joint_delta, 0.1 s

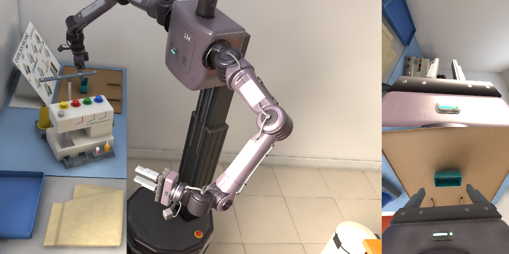R joints 78 77 -126 65 -53 19 -74, 295 -608 114, -15 8 -99, -40 -92 -1, 104. L joints 66 85 -115 82 56 57 8, 485 393 380, 56 -83 -1, 0 -1 100, 32. Torso joints 872. Base. Camera 959 1145 1282, -51 -61 -61, -83 52 18

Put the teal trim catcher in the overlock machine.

R472498499487527511525500 L500500500499501500501500 B500500500
